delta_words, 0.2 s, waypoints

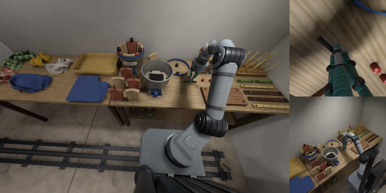R 401 634 573, 1 100 0, 3 0 100, 16. Base. Camera 675, 0 84 54, 100 0 0

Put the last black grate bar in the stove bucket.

R left 1 up 12 tipaway 0 close 16 B500500500
